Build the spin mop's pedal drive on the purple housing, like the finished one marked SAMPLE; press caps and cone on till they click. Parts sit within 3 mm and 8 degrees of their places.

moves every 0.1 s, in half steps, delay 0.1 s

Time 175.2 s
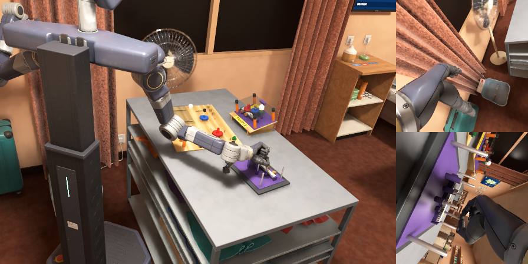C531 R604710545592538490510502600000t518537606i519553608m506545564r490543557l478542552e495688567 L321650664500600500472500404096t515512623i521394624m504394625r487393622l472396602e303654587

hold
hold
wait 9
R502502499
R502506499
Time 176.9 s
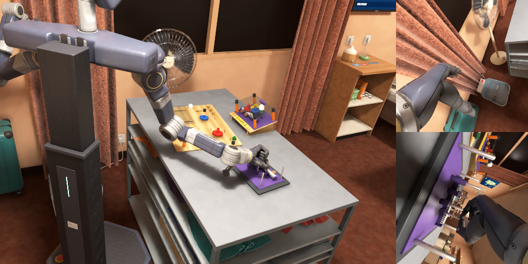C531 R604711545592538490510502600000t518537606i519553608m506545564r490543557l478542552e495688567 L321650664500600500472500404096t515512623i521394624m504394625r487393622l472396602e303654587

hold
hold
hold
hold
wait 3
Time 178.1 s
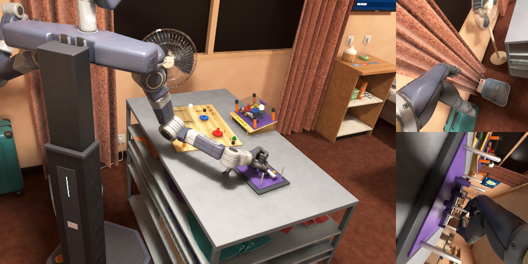C531 R604714545592538490510503599000t518537606i519553608m506545564r490543557l478542552e495689566 L321650664500600500472500404096t515512623i521394624m504394625r487393622l472396602e303654587

hold
Rt500502500
Rt500501500i500499499
Rt500499500i500501500
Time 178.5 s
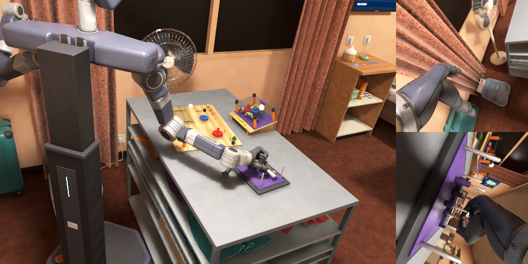C531 R604714545592538490510502599000t518537607i519552608m506545564r490543557l478542552e495689566 L321650664500600500472500404096t515512623i521394624m504394625r487393622l472396602e303654587

Rt500498500i500503500
Rt500496500i500504500
Rt500495500i499505500
Rt500499500
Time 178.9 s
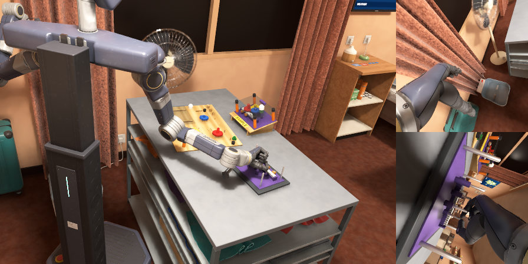C531 R604714545592538490510502599001t518534606i519556608m506545564r490543557l478542552e495689566 L321650664500600500472500404096t515512623i521394624m504394625r487393622l472396602e303654587

Ri500503500
hold
hold
R500480497
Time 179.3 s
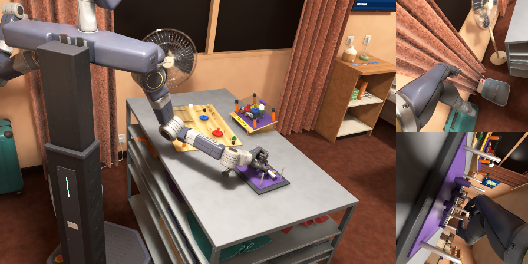C531 R604714545592538490510502600003t518534607i519559608m506545564r490543557l478542552e495689566 L321650664500600500472500404096t515512623i521394624m504394625r487393622l472396602e303654587

R500458497
R499440498i499501500m500499503r500500502l500499502
R499432498m500499506r500500504l500500503e514490512
R502440499m500500506r500500504l500498505
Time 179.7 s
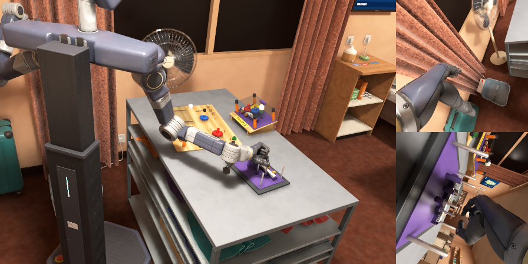C531 R604704545592538490510503599003t518534606i518560608m506544566r490542558l478541553e496688568 L321650664500600500472500404096t515512623i521394624m504394625r487393622l472396602e303654587

R502456499m500500506r500498506l500499503
R500478497m500499503r500498504
Rm500500502r500499503l501500502
Rm500500502r500500502
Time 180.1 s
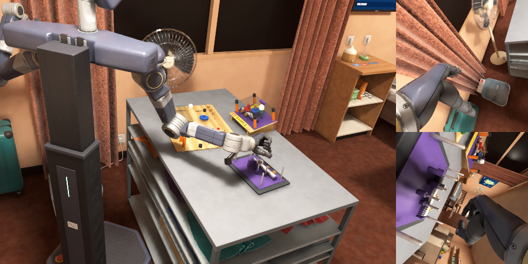C531 R604696545592538490510503599003t518533607i518561608m506543573r490540564l478540557e498687569 L321650664500600500472500404096t515512623i521394624m504394625r487393622l472396602e303654587

hold
Rl500500501
Rt500497504i499505506
Rt500485514i497518515
Rt499471517i496534516
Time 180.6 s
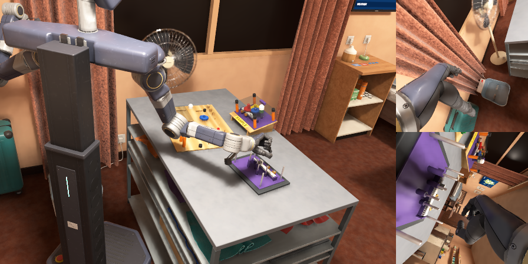C531 R604696545592538490510503599012t518529613i516568616m507543574r490541566l478540559e498687569 L321650664500600500472500404096t515512623i521394624m504394625r487393622l472396602e303654587

Rt499464512i499534509
Rt498472503i500524500l501499501
Rt498483498
hold
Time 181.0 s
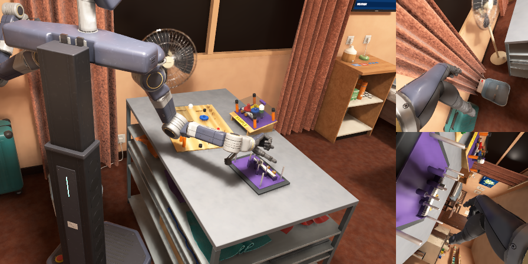C531 R604696545592538490510503599067t516491624i515603624m506543574r490541566l479539560e498687569 L321650664500600500472500404096t515512623i521394624m504394625r487393622l472396602e303654587

hold
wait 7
R499494498t500502501i500499501
R493470508501500504500t500514501i500491501
R487450522501502512500t500516501i500488501
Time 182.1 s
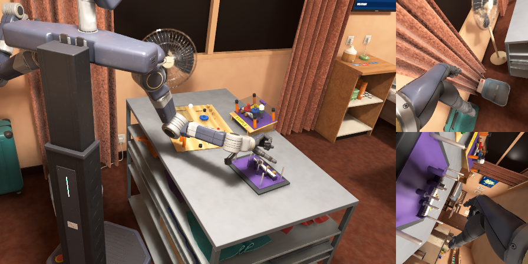C531 R604695545592538490510503599068t515489623i515602625m506543574r490540566l479539560e498686569 L321650664500600500472500404096t515512623i521394624m504394625r487393622l472396602e303654587

R470464550502504523500t500513500i500487500e486496525
R453490574504504532500t500511500i500489500e468502531
R448506585506504535500t500513500i500489500e461504528
R448512585507504537500t500513500i500488500e465500526
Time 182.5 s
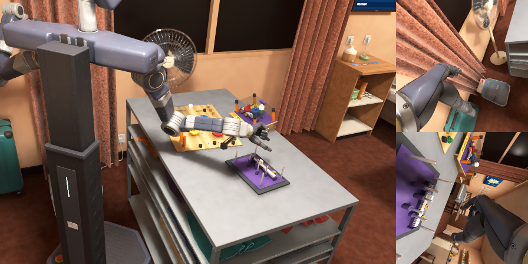C531 R596690558583555489512503599041t515508624i515585625m506543574r490540566l479539560e493686575 L321650664500600500472500404096t515512623i521394624m504394625r487393622l472396602e303654587

R448512585506506538500t500510500i500488500e469496528
R448512585506506538500t500509500i500488500e474494529
R448514585507504537500t500508500i500495500e478490531
R448514585507504537500t500504500i500494500
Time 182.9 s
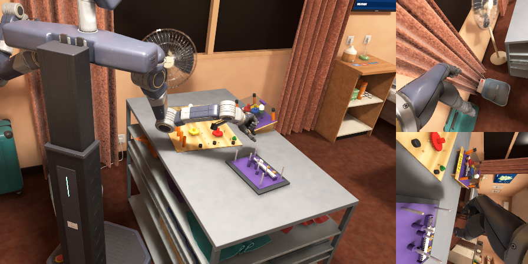C531 R584694577564576489515502599020t515522625i515570626m507543574r490541566l479539560e486685581 L321650664500600500472500404096t515512623i521394624m504394625r487393622l472396602e303654587

R448514585507504537500t500503500
R451514586508504538500i500496499
R451514586508506538500t500507498i501492498m500500497r500500498l500501498
R451514586509506536500t500502500i500499500m499500500r500499500l500501500e486476538
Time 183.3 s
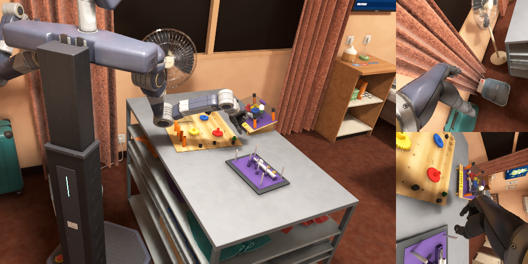C531 R570698599537593492519501598012t515527624i515564625m507543574r490541566l479539559e483682587 L321650664500600500472500404096t515512623i521394624m504394625r487393622l472396602e303654587

R450516584509504536500i500502501m500500501
R450516584509504536500r500500501l500500501
R452518580509504536500
R458524571509504533500
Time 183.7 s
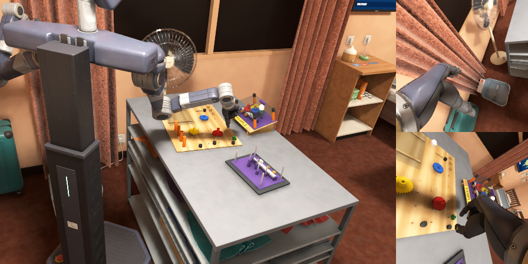C531 R559702615514599496522501598012t515527625i515566626m507543574r490540566l479540560e480677594 L321650664500600500472500404096t515512623i521394624m504394625r487393622l472396602e303654587

R473532547507504522500
R485536523503502510500
R495524506502500503500
hold
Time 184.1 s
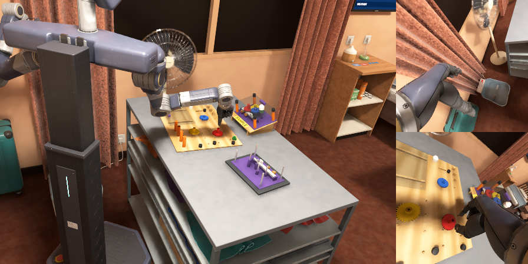C531 R553709625500600499524501597013t515527625i515566626m507543574r490540566l479539560e478677594 L321650664500600500472500404096t515512623i521394624m504394625r487393622l472396602e303654587

hold
hold
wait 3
R500500497
R500504497e498496504
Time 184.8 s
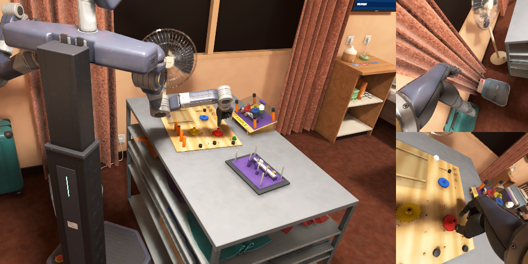C531 R553709625500600500523500597013t515527625i515566626m507543574r490540566l479539560e478677594 L321650664500600500472500404096t515512623i521394624m504394625r487393622l472396602e303654587

R500524500e494500499
R501542504
R501544502
R502534499
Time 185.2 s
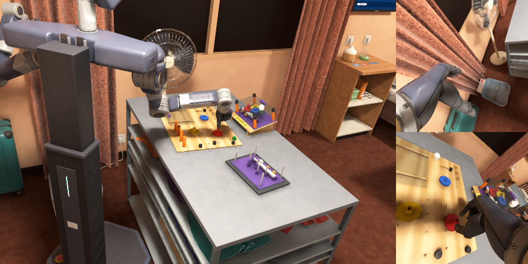C531 R553716626500600500523500597013t515527625i515566626m507543574r490540566l479539560e477678593 L321650664500600500472500404096t515512623i521394624m504394625r487393622l472396602e303654587

R500518497
hold
hold
R500500497
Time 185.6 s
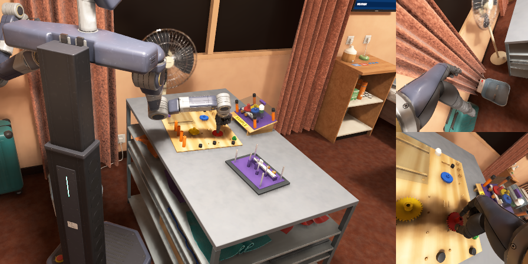C531 R553718626500600500523500597013t515527625i515566626m507543574r490540566l479539560e476679592 L321650664500600500472500404096t515512623i521394624m504394625r487393622l472396602e303654587

hold
Rt500506500i500494500
hold
Rt500506500i500494500
Rt500505500i501494500
Rt500505500i501494500
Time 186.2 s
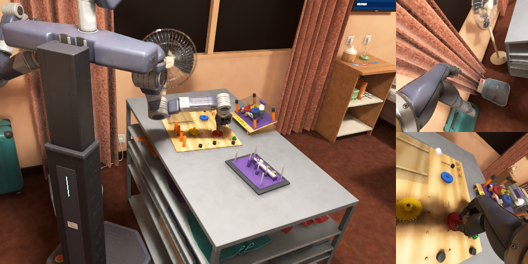C531 R553718626500600500523500597003t515534625i516560626m507543574r490540566l479539560e476679592 L321650664500600500472500404096t515512623i521394624m504394625r487393622l472396602e303654587

Rt500502499i500497499
Rt501506497i501493497m500500499r500500499l500500499
Rt501511496i502489496m500500497r500500497l500500497
Rt501513496i502488496l501500497
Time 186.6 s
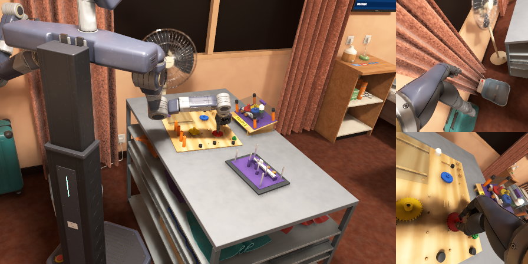C531 R553718626500600500523500597002t515534624i516558626m507543574r490540566l478540559e476679592 L321650664500600500472500404096t515512623i521394624m504394625r487393622l472396602e303654587

Rm500500497r500500497
Rt501511497m500500497r500500497l501501498
Rm500500497r500500497l501500498
Rm500500497r500500497l500500498
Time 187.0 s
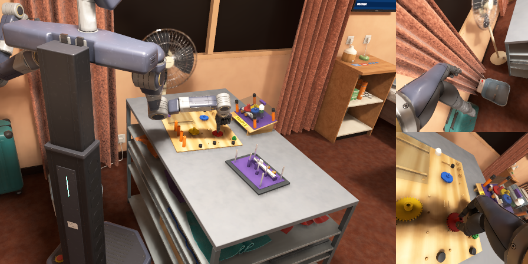C531 R553718626500600500523500597001t515535624i516558626m507544569r490540561l479540555e476679592 L321650664500600500472500404096t515512623i521394624m504394625r487393622l472396602e303654587

R502484493500502500500m500500497r500500497l500500498
R506458488500504500500
R521446467500512500500i502489496m500500497r500501498l500501498
R538454437500522500500e527486513
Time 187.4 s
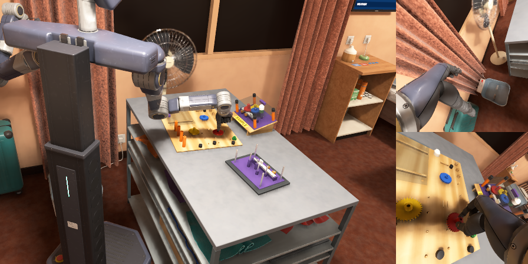C531 R554713624500600500526500597001t515534624i516558626m507544567r490540559l479540553e478678593 L321650664500600500472500404096t515512623i521394624m504394625r487393622l472396602e303654587

R550468413501530502500t502512496m500500497r500501498l500501498
R556476407501534502500
R556480407500534500500
R557480409500534500500m500501499r499502499
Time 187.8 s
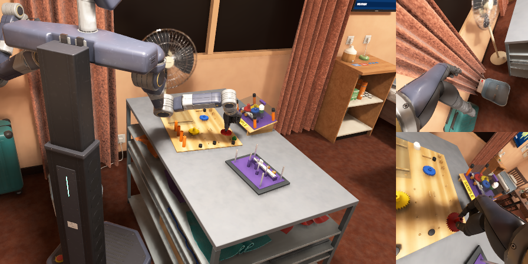C531 R565706606500600500547500588001t515535624i516558626m507544563r490541557l478541551e486676594 L321650664500600500472500404096t515512623i521394624m504394625r487393622l472396602e303654587

R556480407500534500500e549484499
R554480408498534501500e552480499
R554480408497534500500e554480493
R556480407499534498500e555480487
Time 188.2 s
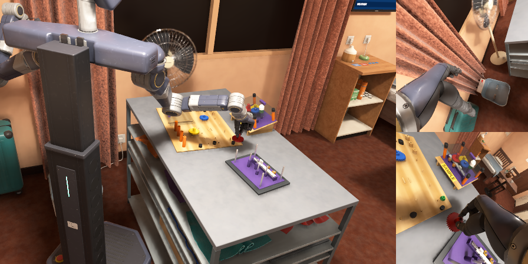C531 R577702586499600500568500573001t515535624i516558626m507545563r490543556l478541551e498672593 L321650664500600500472500404096t515512623i521394624m504394625r487393622l472396602e303654587

R556480407499534498500
R554480408500534500500
R554480408500532500500
R555480410499532498500
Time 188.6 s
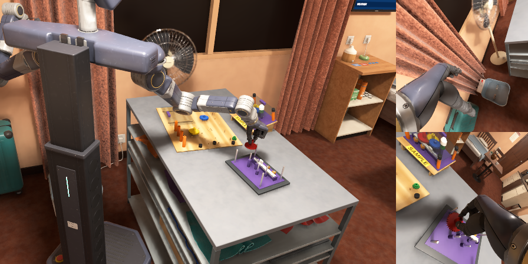C531 R591697564499600500586500551001t515535624i516558626m507545563r490543556l478541551e511667588 L321650664500600500472500404096t515512623i521394624m504394625r487393622l472396602e303654587

R554488411499534498500e553474474
R550496413500532500500
R539510432500524500500
R522530462499514498500
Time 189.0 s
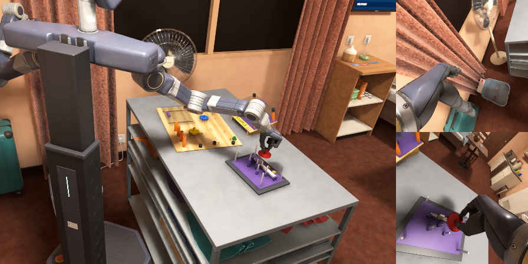C531 R601696548499600501595501532001t515535624i516558626m507545563r490543556l478541551e521663581 L321650664500600500472500404096t515512623i521394624m504394625r487393622l472396602e303654587

R508534487
hold
R497502500
hold
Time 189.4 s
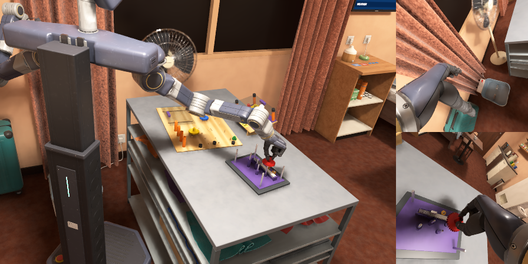C531 R603701545499600500596501529001t515535624i516558626m507545563r490543556l478541551e520665580 L321650664500600500472500404096t515512623i521394624m504394625r487393622l472396602e303654587

hold
hold
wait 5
R500502497
R502506499
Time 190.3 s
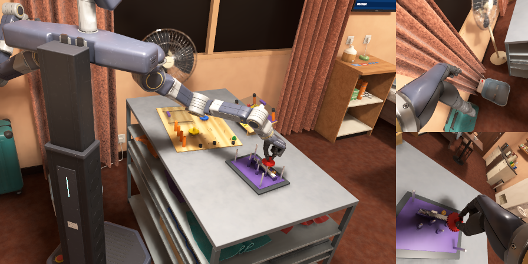C531 R603701545500600500596500529001t515535624i516558626m507545563r490543556l478541551e520665580 L321650664500600500472500404096t515512623i521394624m504394625r487393622l472396602e303654587

R500510497
R499512498
R499512498
R500510500
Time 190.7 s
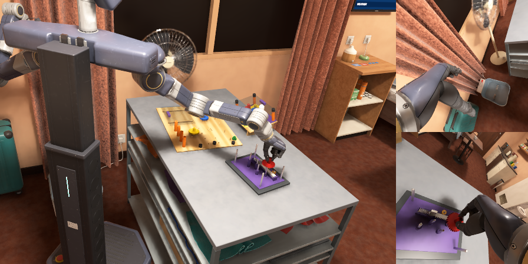C531 R603703545500600500596500529001t515535624i516558626m507545563r490543556l478541551e520666580 L321650664500600500472500404096t515512623i521394624m504394625r487393622l472396602e303654587

hold
hold
hold
Rt502511497
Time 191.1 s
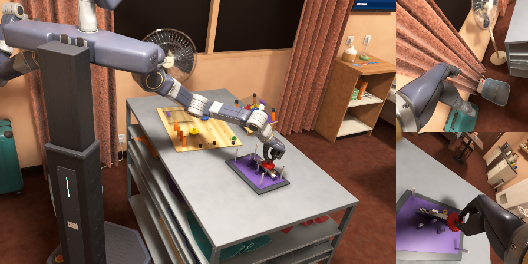C531 R603704545500600500596500529001t515535624i516558626m507545563r490543556l478541551e519666580 L321650664500600500472500404096t515512623i521394624m504394625r487393622l472396602e303654587

hold
R499498498
hold
R499498498
hold
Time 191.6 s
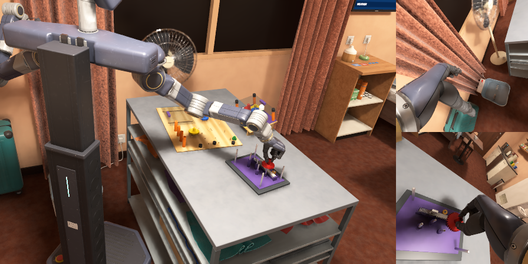C531 R603704545500600500596500529002t516535624i516558626m507545563r490543556l478541551e519666580 L321650664500600500472500404096t515512623i521394624m504394625r487393622l472396602e303654587

hold
R499518498
R499536498
R498542497e492510499
R499534498
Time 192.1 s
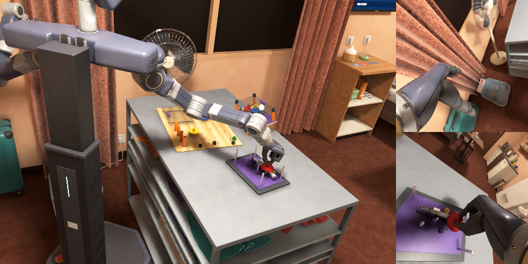C531 R602710545500600500596500529002t516535624i516558626m507545563r490543556l478541551e518668579 L321650664500600500472500404096t515512623i521394624m504394625r487393622l472396602e303654587

R499520498
hold
hold
hold
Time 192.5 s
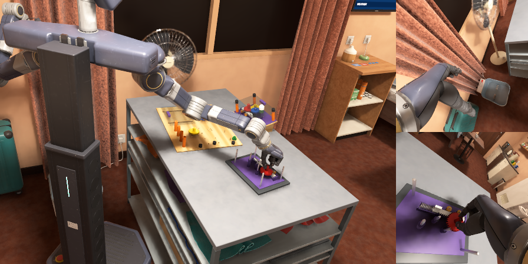C531 R602713545500600500596500529002t516535624i516558626m507545563r490543556l478541551e518668579 L321650664500600500472500404096t515512623i521394624m504394625r487393622l472396602e303654587

Rt501506498i501494498
Rt500501500i500499500
Rt500498500i500501500
Rt500497500i500503500
Rt500496500i499504500
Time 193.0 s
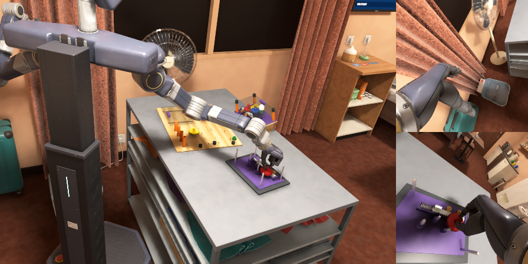C531 R602713545500600500596500529004t516533625i516560626m507545563r490543556l478541551e518668579 L321650664500600500472500404096t515512623i521394624m504394625r487393622l472396602e303654587

hold
Ri499503500m500500502r500498502l500499502
Rm500499507r500498506l501498505
Rm499500505r500500505l500499504
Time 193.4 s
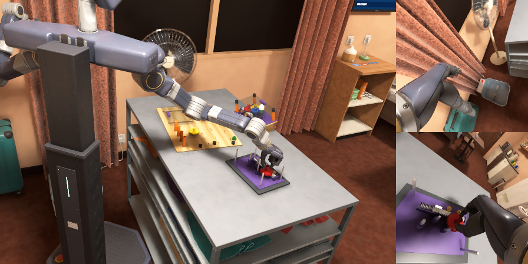C531 R602713545500600500596500529010t516529625i515564626m507544565r490541559l478540553e518668579 L321650664500600500472500404096t515512623i521394624m504394625r487393622l472396602e303654587

Rm499500503r500500503
Rt499500500m500498504r500500502l500500502
Rm500498504r500500502
Rm500499504r500500502
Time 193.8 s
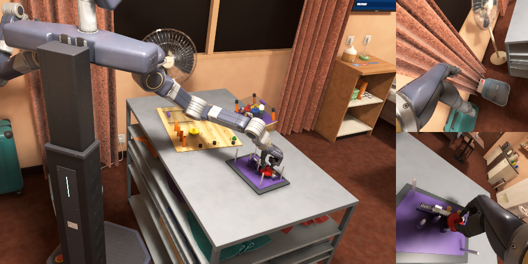C531 R602713545500600500596500529009t515529625i515565626m506543570r490541562l478540556e518668579 L321650664500600500472500404096t515512623i521394624m504394625r487393622l472396602e303654587

Rr500500502l501500502
Rr500500502
R498484501t500498500i500502500m500501501
R494454505m500501501r500499501l500500501
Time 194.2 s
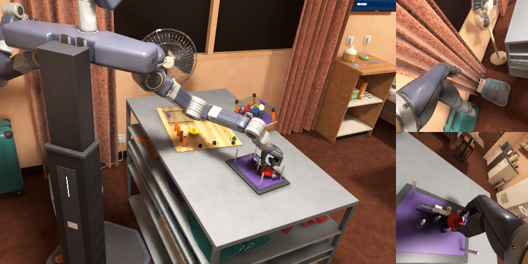C531 R602710545500600500596500529011t515528625i515566626m506543573r490541565l479540559e518668579 L321650664500600500472500404096t515512623i521394624m504394625r487393622l472396602e303654587

R477444519m500501501r500499501
R452458546
R433478564e433516551
R428490570
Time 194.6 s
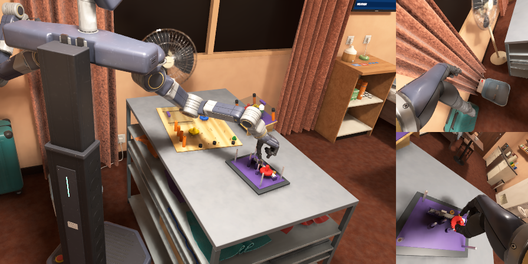C531 R591702556500600500596500529012t515527625i515567626m506543574r490540566l478540559e510669587 L321650664500600500472500404096t515512623i521394624m504394625r487393622l472396602e303654587

R428496570
R428502570
R428504570e406520527
R427504569e404514521
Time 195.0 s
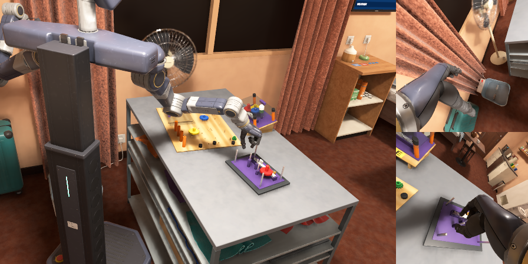C531 R576703572500600500596500529013t515527625i515567626m506543574r490540566l478540559e490675594 L321650664500600500472500404096t515512623i521394624m504394625r487393622l472396602e303654587

R427504569e402514512
R428504570e402510505
R429504572e403506499
R429502572e405500495
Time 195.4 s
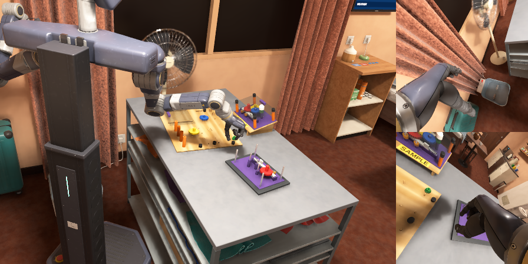C531 R562703586500600500596500529013t515527625i515567626m506543574r490540566l478540559e468677595 L321650664500600500472500404096t515512623i521394624m504394625r487393622l472396602e303654587

R428504570e408494493
R428504570
R428504570
R429502569
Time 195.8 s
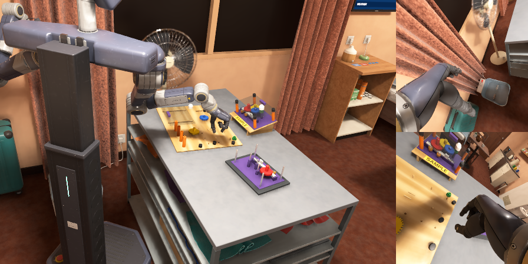C531 R545704601500600500596500528013t515527625i515567626m506543574r490540566l478540559e448676592 L321650664500600500472500404096t515512623i521394624m504394625r487393622l472396602e303654587

R430502571
R429504572e431470487
R431506568
R434510566
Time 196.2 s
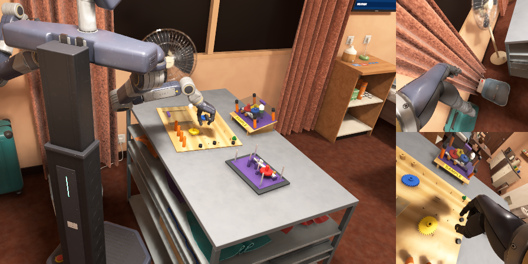C531 R530705617500600500596500529013t515527625i515567626m506543574r490540566l478540559e433670588 L321650664500600500472500404096t515512623i521394624m504394625r487393622l472396602e303654587

R448518551
R470530530
R488530511
hold
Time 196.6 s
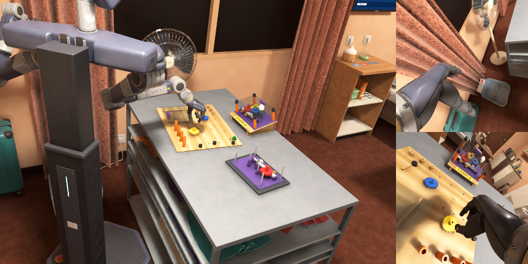C531 R522711625500600500596500529013t515527625i515567626m506543574r490540566l478540559e428669584 L321650664500600500472500404096t515512623i521394624m504394625r487393622l472396602e303654587

hold
hold
hold
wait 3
R502500499500502500500
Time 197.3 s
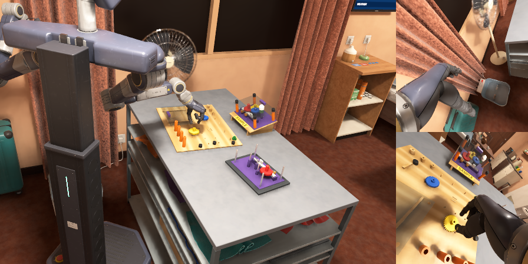C531 R522711625500600500596500529013t515527625i515567626m506543574r490540566l478540559e428669584 L321650664500600500472500404096t515512623i521394624m504394625r487393622l472396602e303654587

R502504499
R500524497
R502544496
R502544496
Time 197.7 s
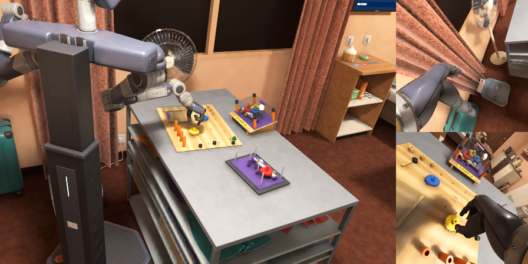C531 R522716625500600500596500528013t515527625i515567626m506543574r490540566l478540559e428671582 L321650664500600500472500404096t515512623i521394624m504394625r487393622l472396602e303654587

R503534498
R502518499
hold
hold
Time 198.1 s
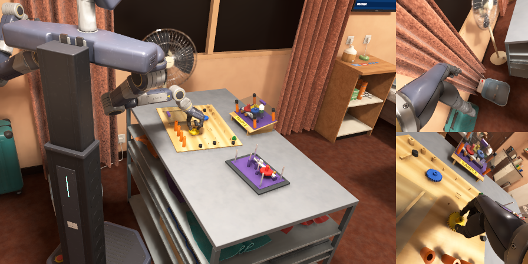C531 R522720625500600500596500528013t515527625i515567626m506543574r490540566l478540559e428673581 L321650664500600500472500404096t515512623i521394624m504394625r487393622l472396602e303654587

R500500497
Rt500505500i500494500
Rt500506500i500493500
Rt500506500i500493500
Rt500505500i501492500
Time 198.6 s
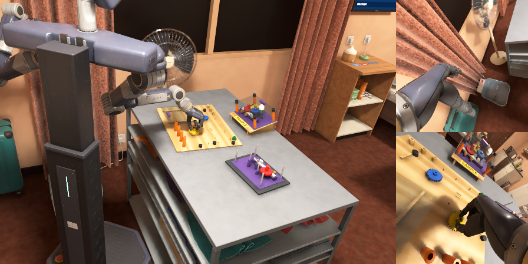C531 R522720625500600500596500528004t515533625i515560626m506543574r490540566l478540559e428673581 L321650664500600500472500404096t515512623i521394624m504394625r487393622l472396602e303654587

Rt500505500i501493500
Rt501504499i501495498
Rt501508497i502491496m500500498r500500498l501500499
Rt501513495i502488495m500500497r500500497l501500497
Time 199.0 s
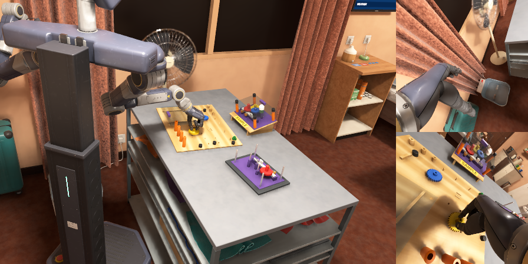C531 R522720625500600500596500528002t515533625i516557626m506543573r490540565l479540559e428673581 L321650664500600500472500404096t515512623i521394624m504394625r487393622l472396602e303654587

Rm500500497r500500497
Rt502512496m500500497r500500497l500500497
Rm500500497r500500497
Rm500500497r500500497l500500498
